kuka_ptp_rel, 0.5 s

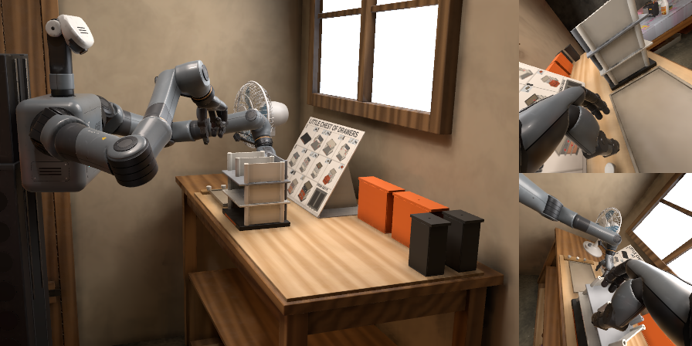R joints 60 58 -31 132 85 -72 20, 463 -1 1024, 7 15 -99, 45 88 16, 50, tips 17 14 124, 27 80 125, 6 80 125, -13 40 67. L joints 47 54 -28 75 96 -81 -49, 638 282 809, -6 -3 -100, -36 93 0, 50, tips 17 -13 124, 27 -80 125, 6 -80 124, -13 -40 67. Torso joints 513. Base. Camera 488 -1614 1262, 7 98 -21, 100 -7 1

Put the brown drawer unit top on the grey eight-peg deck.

R: PTP_REL {A1 7.12, A2 -14.77, A3 -14.14, A4 -7.67, A5 -7.54, A6 3.51, A7 -14.42}
R: GRIP(49.6)
L: PTP_REL {A1 0.01, A2 -0.02, A3 -0.01, A4 -0.05, A5 -0.01, A6 0.00, A7 -0.04}
L: GRIP(50.6)
